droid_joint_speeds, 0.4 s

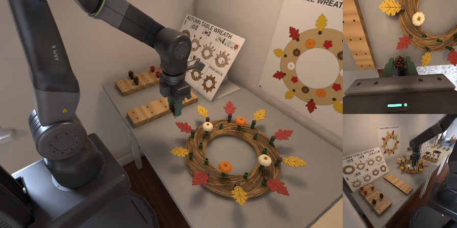R joints 4 18 110 0 51 5, 407 -98 159, 0 1 -100, -15 -99 -1, 31. Torso joints 425. Base. Camera 71 -503 618, 46 58 -67, 77 -64 -3

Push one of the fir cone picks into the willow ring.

[0.67, 0.18, -0.23, 0.01, 0.05, -0.68, 1.00, 0.000, 0.000, 0.000, 0.000]
